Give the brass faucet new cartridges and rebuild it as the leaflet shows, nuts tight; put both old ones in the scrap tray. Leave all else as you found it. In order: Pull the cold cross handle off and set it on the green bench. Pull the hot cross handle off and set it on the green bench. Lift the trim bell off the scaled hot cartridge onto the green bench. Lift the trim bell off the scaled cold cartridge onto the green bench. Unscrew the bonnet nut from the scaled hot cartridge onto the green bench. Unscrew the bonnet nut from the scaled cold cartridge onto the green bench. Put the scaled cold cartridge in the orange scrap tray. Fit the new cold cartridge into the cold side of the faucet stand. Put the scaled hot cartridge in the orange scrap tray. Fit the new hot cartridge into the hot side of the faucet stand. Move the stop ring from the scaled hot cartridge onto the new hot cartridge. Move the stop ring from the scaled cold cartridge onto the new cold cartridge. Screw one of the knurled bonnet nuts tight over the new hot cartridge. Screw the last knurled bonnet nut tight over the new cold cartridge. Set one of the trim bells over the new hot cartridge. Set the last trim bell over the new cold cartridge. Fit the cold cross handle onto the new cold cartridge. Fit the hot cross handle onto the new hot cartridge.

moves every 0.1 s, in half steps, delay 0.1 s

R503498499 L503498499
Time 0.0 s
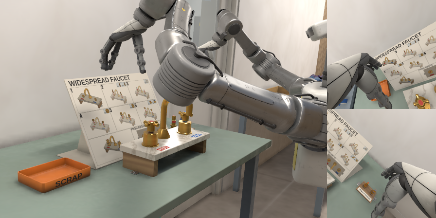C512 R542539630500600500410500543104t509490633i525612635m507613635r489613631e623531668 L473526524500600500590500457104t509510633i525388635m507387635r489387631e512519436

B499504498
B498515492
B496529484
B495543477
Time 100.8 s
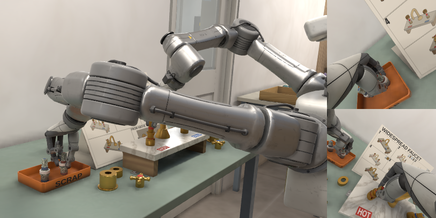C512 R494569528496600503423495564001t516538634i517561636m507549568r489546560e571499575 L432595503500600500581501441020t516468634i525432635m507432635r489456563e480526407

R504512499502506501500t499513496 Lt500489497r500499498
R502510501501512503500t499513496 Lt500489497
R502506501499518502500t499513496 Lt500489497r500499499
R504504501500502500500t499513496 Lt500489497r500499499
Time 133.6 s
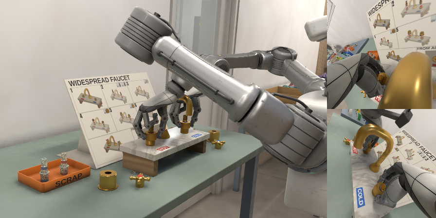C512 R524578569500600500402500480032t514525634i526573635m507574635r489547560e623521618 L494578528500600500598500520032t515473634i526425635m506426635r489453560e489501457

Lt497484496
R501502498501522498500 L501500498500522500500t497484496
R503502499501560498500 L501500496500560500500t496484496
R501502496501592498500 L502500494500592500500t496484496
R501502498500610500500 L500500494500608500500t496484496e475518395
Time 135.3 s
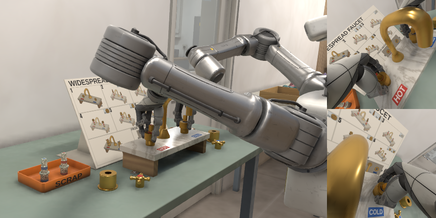C512 R524579569501600500433500574037t514523634i526575635m508577635r489547560e604505606 L494579527501600500566499425037t514475634i526421635m506423635r489453560e482508428

R504498501497382501500t500499500i500501500 L501496503499380502500i500499500m500499500
R503498503497386501500t501503500i499496500m499500500r500497511 L502496501497384503500t501496500i500504500m500504500r500504511
R502498501497392501500t501504500i499495500 L502498501497392503500t500499500m500505500
R499496502497410503500i500495500e541560530 L502498501497408503500t500501500i500505500m500505500e523492598
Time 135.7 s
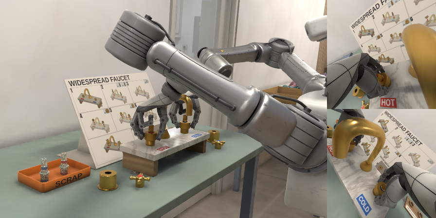C512 R524579569502600501400502503035t514524634i526575636m507578635r489544569e620516616 L494579528501600501600499496036t514476634i526423635m506425635r489457569e486503450

R499496502496448505500t500499500i500498499 L501498498497446503500t500501500i500505500m500505500
R500496500497492503500t500506499i499496499m500497499r500500499 L501498498497490501500i500505500m501500500
R501498496498544499500t501514497i498493498m500494498r500500497 L501498496500544500500t500499500i500501500m500501500
R502498494500584500500t501517497i498490498m500493498r500500497 L502498494500584500500t501492498i499502499m500504498r500499499
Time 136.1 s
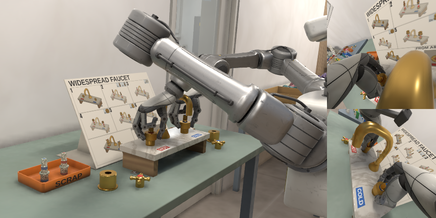C512 R524579570500600500401500486034t514525634i526575636m507576634r489544570e623519617 L494579528500600500599500514035t514477634i526427636m507426636r489457571e488502456

R500496494502606501500t501515497r500500497 L502498494500604500500t501486497i499506498m500508497r500500497
R499496496502616501500t501515497i499489498m500494499r500500497e417440450 L501498496500614500500t501482496i499509498m500509497r500500497e475526387
R499498497502618501500t501515496i499489497r500500497 L501498498503618499500t501484497i499510498m500509497r500500497
R499498497502618501500t501515496r500501497 L501498496503618499500t501485497r500500497
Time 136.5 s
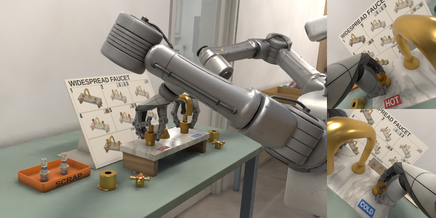C512 R524579570500600499424501565032t515526634i526574636m507574634r489544566e609506608 L494579528500600498576499435032t515474634i526426635m507426635r489457568e483507433

R499498497503614499500t501516496r500501497e391476435 L503498497503614499500t501485497m500509497r500500497
R499496497503608499500t501516497i498491498m500496499 L503498499503608499500t500486497r500500497
R501496496503578499500t500508498i499496499m500498499r500499500 L501498498505576497500t500493499i499505499m500505499r500500499
Rt500501500i501500500m500501500r500499502 Lt500500499i500501500m500501500r500500502
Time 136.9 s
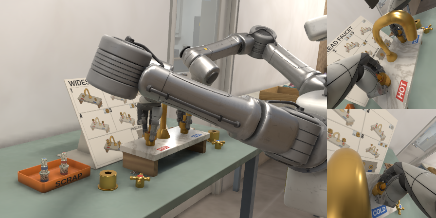C512 R524579569499600499485501599032t514525634i526574635m507574635r489545563e591503598 L494579528499600499515499401032t515474634i526425636m507426636r489457564e480518420

R501496498503482499500t500499500i501500500 L503498499501484498500t500501500i500499500m500499500
R501498498503436499500i500501500 L504498499498438499500
R504498499500406500500t500499500m500501500 L504498499500406500500t500501500i500500499m500499499
R504498501498392499500t500498500i500502500 L504496501502390501500t500502500i500499500m500499500
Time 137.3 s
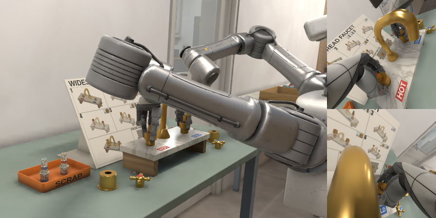C512 R524579569500600501461500592035t514524634i526575636m507576635r489544565e594503599 L494579528501600499539499408036t514475634i526423636m507424636r489457567e480515421

R504498501498386499500t500497500i500502500m500501500e601530560 L503496503499384502500i499498500m500498500
R504500501497384501500t500499500 L501496503497382501500m500498500
R504498501497384501500t501504500i499496500m500498500r500500507 L502498501497384503500t500498501i500504500m500504500r500500505
R504498501497390501500t501505500i499494500m500496500 L502498501497390503500t501496501i500506500m500506500
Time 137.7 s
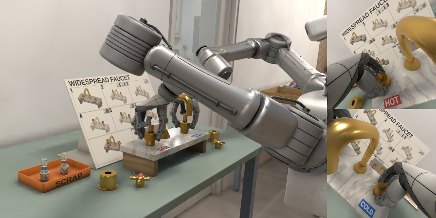C512 R524579569502600501403502526037t514523634i526576636m507577635r489544567e617511613 L494579528502600501596498474038t514477634i526422636m507423636r489457568e485504443

R499496502497402503500t501505500i500494500r500500505 L502498501497400503500t501495500i500506499
R499498502496440505500t500502500i500497499m500499500 L501498498499436504500t500498499i500502499m500501499
R500498500497482503500t501509498i499495498m500497499r500500498 L501498496499480504500t501492498i499504499m500504498r500500499
R501498496498536499500t501516496i498492498m500495498r500500497e491472489 L501498496499536502500t501485497i499506499m500507497r500500497
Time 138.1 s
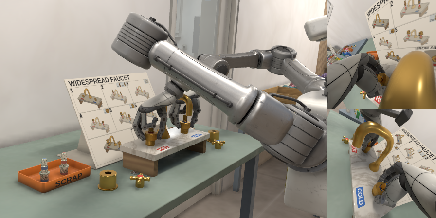C512 R524579570500600501402500481034t514524634i526574636m507575635r489544571e623519617 L494579528500600501598500519035t514476634i526426635m507425636r489457572e487504456

R502500494499578497500t501518496i498490498m500494498r500500497 L501498496498576499500t502480496i499509498m500510497
R500498494500602500500t501517496i498489497m500493498r500500497 L499498496500602500500t501481496r500500497e478510405
R499498496502614501500t501516496r500500497 L499498497501612498500t501483496r500500497
R499498497502618501500t501516496r500500497 L501498496501616498500t501482496r500500497
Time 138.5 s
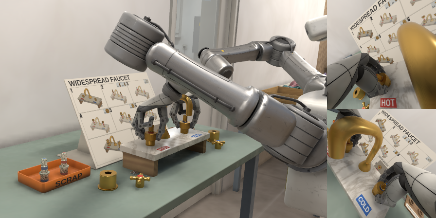C512 R524579569500600499410501544032t515526634i526574635m507574635r489544567e614508611 L494579528500600499590500456032t515474634i526426635m507426636r489457567e484505440

R499496497503620499500t501517496r500501497 L501498496503618499500t501482496r500500497
R499496497503614499500t501517496i499490498r500501497e393472434 L501498496503614499500t501482496r500499497
R501498496503608499500t501518496r500501497 L501498496503608499500t501483496r500499497
R501496496503586499500t501510498i499495499m500497499r500500499 L501498498503584499500t500491498i499505499m500506498r500500499
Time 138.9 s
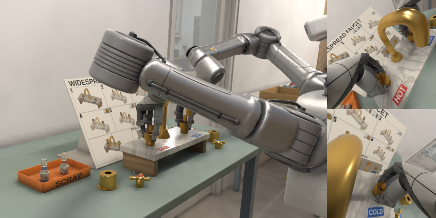C512 R524579569499600499469501595032t514525634i526573636m507573635r489545563e595502599 L494579528499600498530499405032t515473634i526426635m507425636r489456563e480516421

R501496498503544499500t500501500i499500500m500499500r500499502 L498498499503544497500t500499500i500501500m500501500r500501502e492532480
R501498498503494499500t500499500i500501500m500500499 L500498500503494497500t500501500i500501500m500500499
R503498499501444498500t500499500m500500499 L503498499501444498500t500501500i500500499m500499500
R503498499501412498500t500499500i500501500m500500499 L504500499500410500500t500501500i499500500
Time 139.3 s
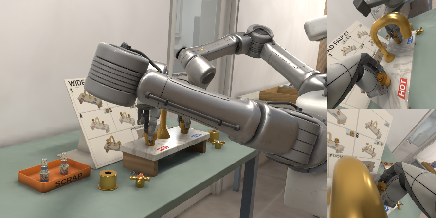C512 R524579569500600500472500596035t514524634i526575636m506576635r489544565e593502599 L494579528500600500528500404035t514475634i527424636m507424636r489457565e480516420

R504498499500394500500t500499500m501500500 L504498501500392500500t500501500i499500500m500499500
R504498499499386502500t500497499i500503499m500502500e599528559 L502498501500384500500t499504500i499497500m500497500
R504498501497384501500t500498499 L502496501499382502500
R504498501498384499500t500503500i500496500m500501501r500500507 L502496501497384503500t501496500i500501500m499504500r500500506e525462626
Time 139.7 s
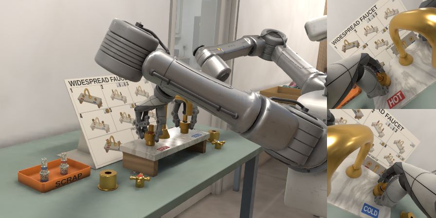C512 R524579569501600501412500548040t514521633i526577635m507577635r489544565e612507610 L494579528502600501588499452041t514478635i526421635m507421636r489457565e483506436

R504500501497390501500i500497501m500501501 L501498503497390503500t501493500i500501500m499506500
R501498503497398503500i500496501r500500505 L502500501497396501500i499500500m500506500
R499498502497432503500t501504501i499500500 L503500499497428501500t500498499i500499500m500506499
Rt500504499i499495498m500497499 L501498498497470501500t501493498i500503499m500504498
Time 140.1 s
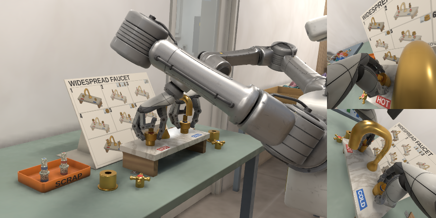C512 R524579569500600502401501486036t514524634i526575636m507578635r489544571e621516616 L494579528501600501599499514036t514476635i525422636m507426636r489457571e487503453

R499500496496526499500t501510498i499492498m500494498r500500497 L501498496497526501500t501486497i500507499m500506497r500500498
R502498494498570499500t501517496i499490498m500492498 L501498496498570499500t502479495i499509498m500509496r500500497
R502498494500598500500t501516496r500500497e453434464 L499498496500598500500t502483496i499505499m500508497r500500497e482506412
R499498496500612500500t501517496i498488497m500493498r500500497 L499498496502610501500t501482496i499506499m500510497r500500497
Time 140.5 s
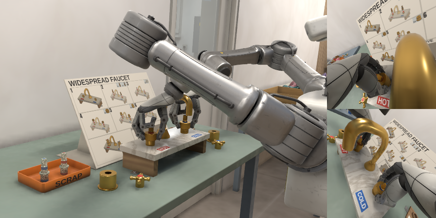C512 R524579570500600500402501521032t515527634i526574636m507575635r489544568e619511614 L494579528500600499598500479032t515474634i525426635m507426635r489457568e485503446

R499498496502618501500t501516496r500500497 L499498496502616501500t502481496r500500497
R499498497503620499500t501516496r500500497e392456436 L499498497501618498500t501482496r500500497
R499496497503616499500t501516496r500501497 L501498498501616498500t501482495r500499497
R499496497503610499500t501517496r500501497 L501498498503610497500t501482495i499507498r500499497
